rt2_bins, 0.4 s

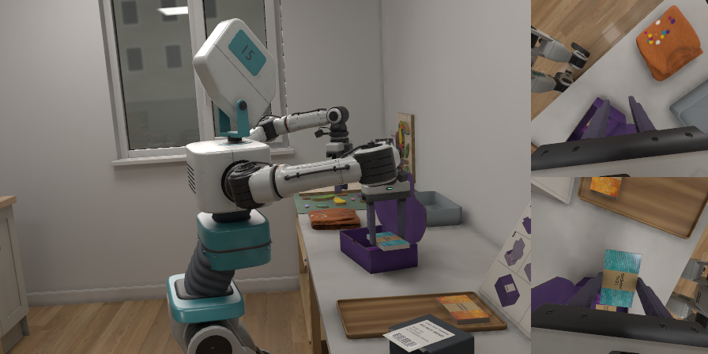R 460 -166 118, 0 -1 -100, -100 9 0, 76. L 486 210 202, 0 0 -100, 73 68 0, 44. Base. Camera -211 -1413 559, 25 95 -17, 96 -26 -7

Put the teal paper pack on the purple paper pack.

0 145 201 127 128 127 136 113 128 128 128 128 128 128 168 128 128 128
